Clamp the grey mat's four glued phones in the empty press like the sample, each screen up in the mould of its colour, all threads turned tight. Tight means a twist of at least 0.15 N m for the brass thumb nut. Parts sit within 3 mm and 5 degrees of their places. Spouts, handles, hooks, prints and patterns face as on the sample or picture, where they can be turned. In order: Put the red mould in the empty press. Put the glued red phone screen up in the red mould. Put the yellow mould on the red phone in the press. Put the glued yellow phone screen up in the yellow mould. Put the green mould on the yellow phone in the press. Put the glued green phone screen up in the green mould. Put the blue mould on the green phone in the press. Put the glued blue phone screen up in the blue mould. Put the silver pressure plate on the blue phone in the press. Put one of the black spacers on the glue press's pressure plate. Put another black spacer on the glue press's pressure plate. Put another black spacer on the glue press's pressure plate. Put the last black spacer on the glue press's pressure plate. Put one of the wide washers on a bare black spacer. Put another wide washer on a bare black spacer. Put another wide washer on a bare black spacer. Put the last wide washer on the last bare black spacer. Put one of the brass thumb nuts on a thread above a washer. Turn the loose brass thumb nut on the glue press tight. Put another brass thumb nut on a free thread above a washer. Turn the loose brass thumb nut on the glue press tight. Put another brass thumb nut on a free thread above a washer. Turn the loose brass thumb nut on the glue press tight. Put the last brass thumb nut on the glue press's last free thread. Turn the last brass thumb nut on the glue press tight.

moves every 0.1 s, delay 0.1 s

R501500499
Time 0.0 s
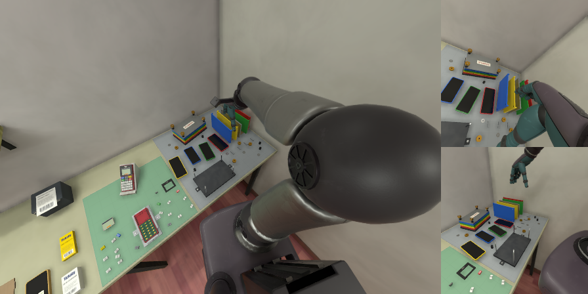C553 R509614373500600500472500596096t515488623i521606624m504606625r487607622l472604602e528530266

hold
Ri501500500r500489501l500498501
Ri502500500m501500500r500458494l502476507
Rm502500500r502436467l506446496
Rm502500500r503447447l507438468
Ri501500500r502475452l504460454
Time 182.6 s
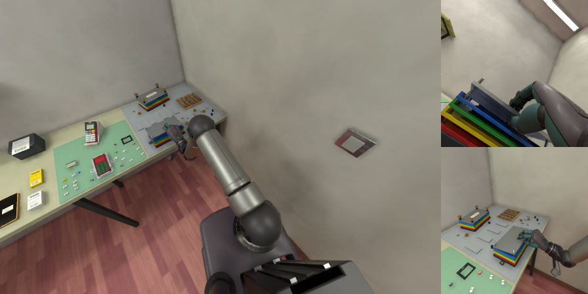C553 R415666410440533573475406522004t515535625i524554625m507554624r489543556l478542551e483596341

R504497495495500496500t500503499i500499500m500499500
R506497492493500494500t500499500i500501500m500501500
R507498491491501493500t500497500i500503500m500503500
R508500491491501492500t500496500i500505500m500506500
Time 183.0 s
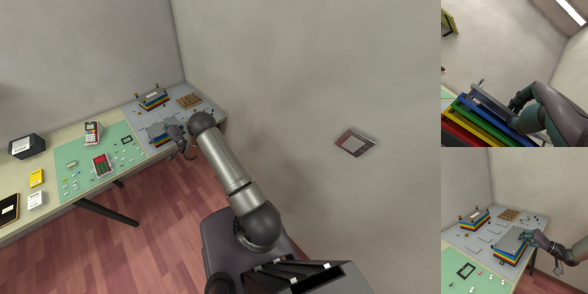C553 R416666408442542570470409529009t515531626i524555625m507555625r489543556l478542551e483590340

R507501491491501492500t500498498i500506500m500506500r500500503l501498502
R508501490491500492500t501502498m500505500r500499504l500499503
R509501489491500492500m500503501r500498507l501498506
R511499487492500493500t500502499i500501500r500499504l500499504
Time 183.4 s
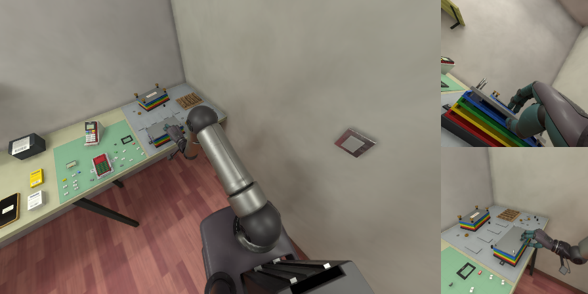C553 R419668404448555565461416539017t515530624i524561625m507561625r490541560l478540554e485582337

R513495485492500494500r500500504
R515483482490501492500t500501500r500500502l500500502
R516471480489501490500r500500502
R513473484491501492500r500500502l501500502
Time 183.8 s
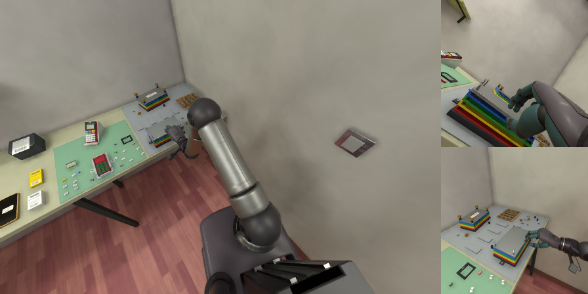C553 R424663398454567559454425549015t515531624i524561625m507562626r490541564l478539558e489569332

hold
R503496497l501500501
Rr500499501
hold
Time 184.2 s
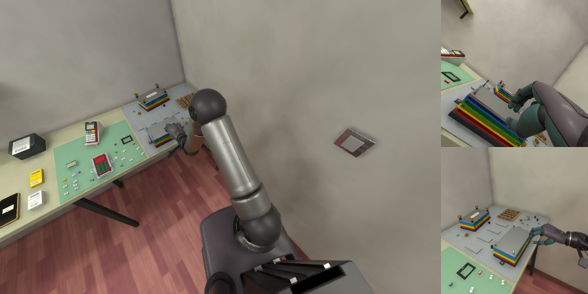C553 R425660396457571556452430552015t515531624i524561625m507562626r490541565l479539559e491564328

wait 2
R501498500
R500498501
hold
R501499500
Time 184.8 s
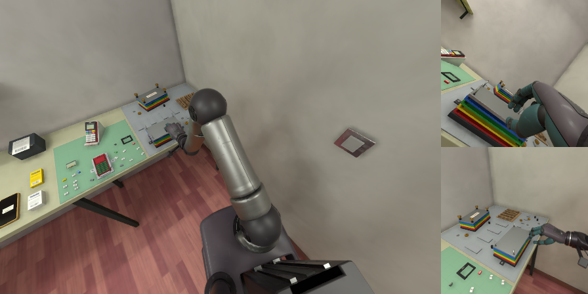C553 R425660397457571556452430552015t515531624i524561625m507562626r490540566l479539559e491564328

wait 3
R503498501500501501500
R505495504500504503500e505501504
R508492507500509505500e509500506
R513489511499513506500e513500508
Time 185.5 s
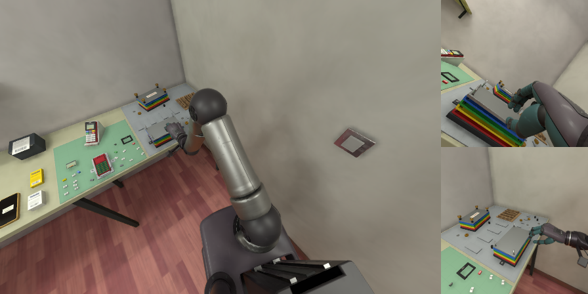C553 R426659398457570557455429553015t515531624i524561625m507562626r490540566l479539559e492564329

R518488513498517507500e517499508
R524487516497521508500e521499510
R530487516495524508500e525500511
R535488514493527507500e528499511
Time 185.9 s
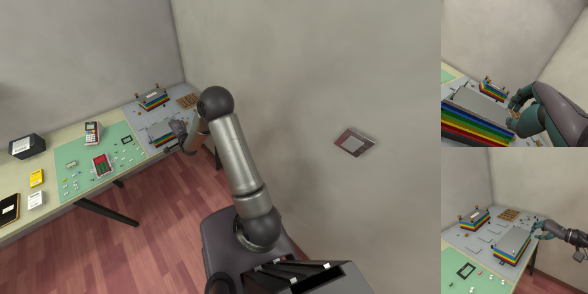C553 R433655403464568564474427563015t515531624i524561625m507562626r490540566l479539559e499563333

R541490511491529506500e531499510
R544493505488530505500e533499510
R546497499485530504500e534499509
R545500491481529503500e535499507
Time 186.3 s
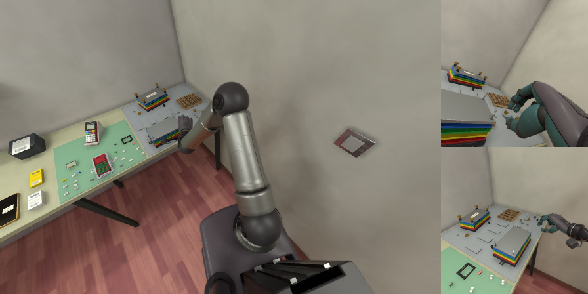C553 R447652406482574565504435576015t515531624i524561625m507562626r490540566l479539559e511563336

R543503483478527502500e536499505
R539503475476524501500e536499503
R533502469475521501500e534499502
R527501464474517501500e532499501
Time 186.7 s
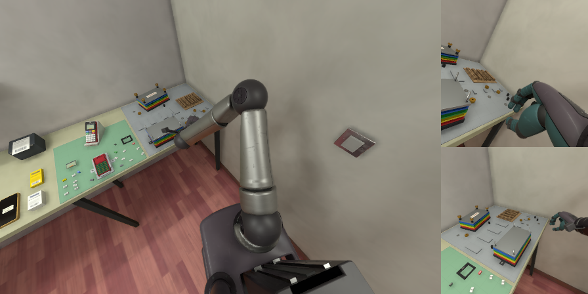C553 R462654400498589546532457584015t515531624i524561625m507562626r490540566l479539559e524562337

R521499462474513501500e530499500
R516497462476510502500e527499498
R512495465479507502500e523500498
R508495469482505502500e519500498
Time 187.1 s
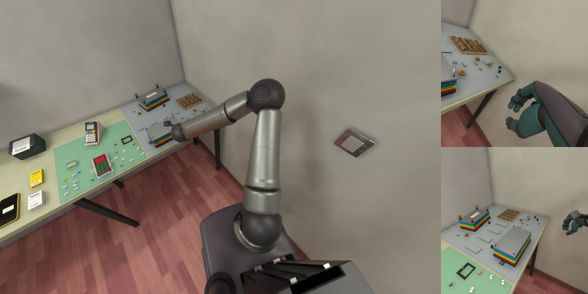C553 R469654386501598518546484587015t515531624i524561625m507562626r490540566l479539559e534562337

R505495475485503501500e514500498
R504496482490501501500e510501499
R502497490494501500500
hold
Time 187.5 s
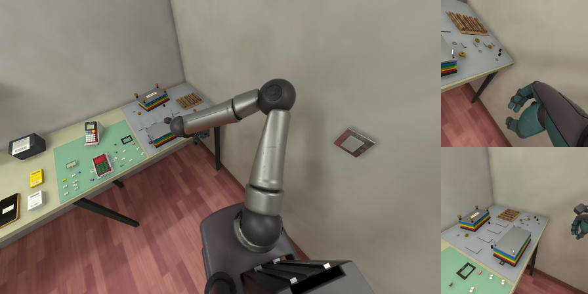C553 R471652377500600502549499587015t515531624i524561625m507562626r490540566l479539559e538562336

R501499498499500500500
hold
R501499499
hold
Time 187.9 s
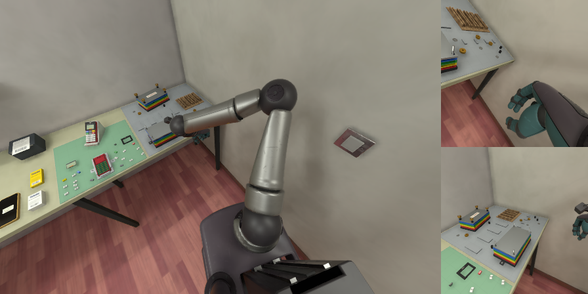C553 R471652376500600500549500587015t515531624i524561625m507562626r490540566l479539559e538562336

R500497500
R501491499e499492500
R501483499e500483500
R501476499e500476500
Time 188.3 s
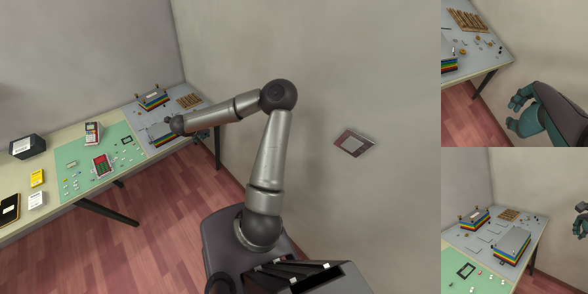C553 R471652376500600500549500587015t515531624i524561625m507562626r490540566l479539559e538561336

R501475499e500476501
R501480499e499480501
R501488499
hold
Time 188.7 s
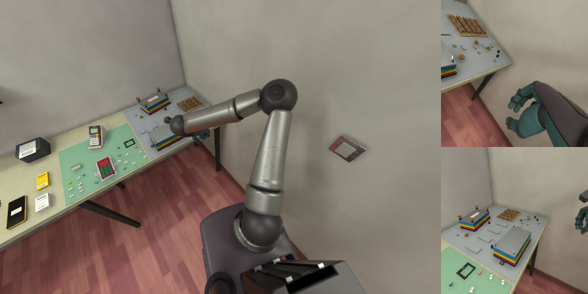C553 R471652376500600500549500587015t515531624i524561625m507562626r490540566l479539559e538561336

hold
hold
B502501500
B508503500
B517505500
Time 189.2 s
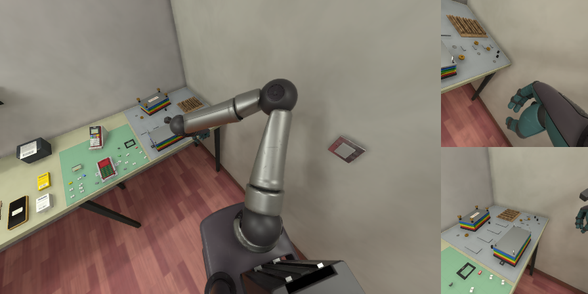C553 R471652376500600500549500587015t515531624i524561625m507562626r490540566l479539559e537561337

B526508499
B534512499
B541514499
R499500500 B548516499
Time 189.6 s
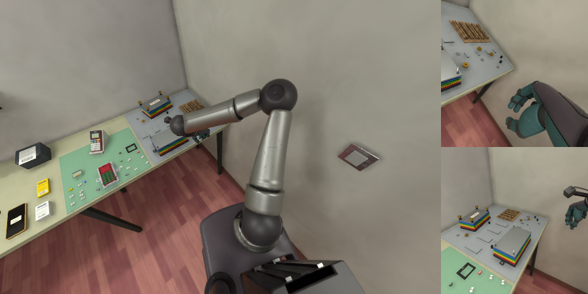C553 R471652376500600500549500587015t515531624i524561625m507562626r490540566l479539559e538561336

B554518499
B558520499
B561520498
B563521498
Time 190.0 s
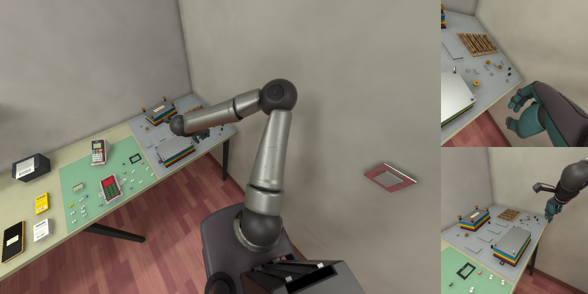C553 R471652376500600500549500587015t515531624i524561625m507562626r490540566l479539559e538561336

B564521499
B564521499
B562521498
B560520498
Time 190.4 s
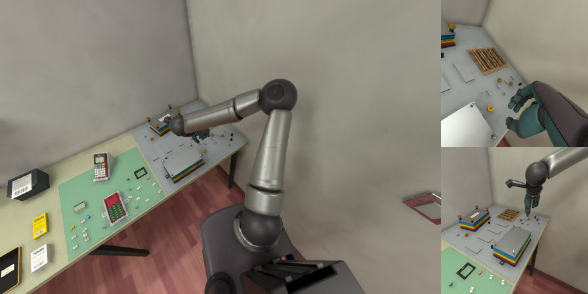C553 R471652376500600500549500587015t515531624i524561625m507562626r490540566l479539559e538561336

B556519499
B551517499
B545515499
B538513499
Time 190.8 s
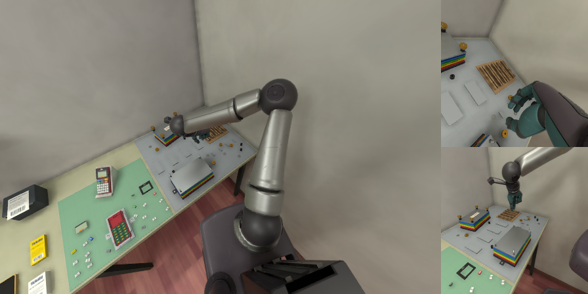C553 R471652376500600500549500587015t515531624i524561625m507562626r490540566l479539559e538561335

B530510499
B522507500
B514505500
hold
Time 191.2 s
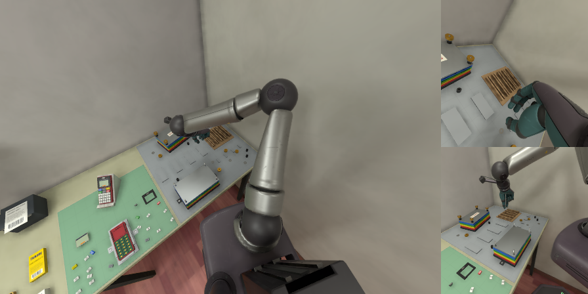C553 R471652376500600500549500587015t515531624i524561625m507562626r490540566l479539559e538561335

hold
hold
hold
hold
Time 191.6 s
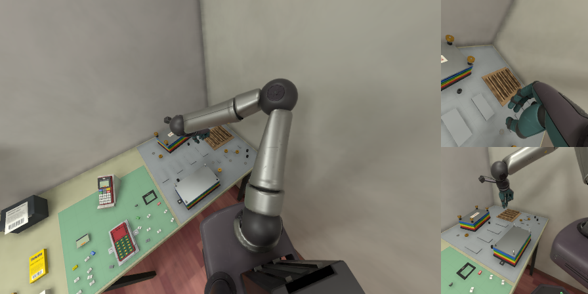C553 R471652376500600500549500587015t515531624i524561625m507562626r490540566l479539559e538561336

hold
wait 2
Rt500499501i500503501m499499499
Rt499490502i499513503m499493494
Rt500475503i497529503m498482476
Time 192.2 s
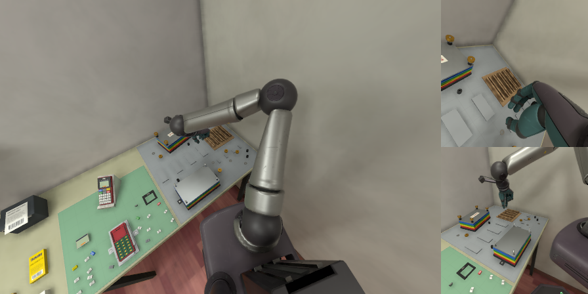C553 R471652376500600500549500587017t515531624i524563626m506561625r490540566l479539559e538561336

Rt500463500i494537499m500482461
Rt501466497i495531496m500490458
Ri494517495m501499474
Rm501501488
